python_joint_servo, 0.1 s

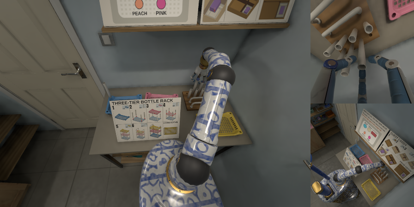R joints 34 55 15 56 -14 59 -45, 649 -296 173, 18 -9 -98, 90 43 12, 34, tips 0 -25 146, 21 13 146, -22 13 146. Torso joints 571. Base. Camera 13 140 787, 59 -9 -80, -15 -99 0
arm.servo_j([0.589, 0.958, 0.264, 0.984, -0.253, 1.027, -0.780])
arm.gripper.move(0.034)
arm.move_thumb(0.000, -0.025, 0.146)
arm.move_index(0.021, 0.013, 0.146)
arm.move_middle(-0.022, 0.013, 0.146)
torso.move(0.571)
base.move(0.000, 0.000, 0.000)

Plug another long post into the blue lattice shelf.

arm.servo_j([0.587, 0.965, 0.262, 0.997, -0.254, 1.007, -0.777])
arm.gripper.move(0.026)
arm.move_thumb(0.000, -0.020, 0.146)
arm.move_index(0.018, 0.010, 0.146)
arm.move_middle(-0.019, 0.011, 0.146)
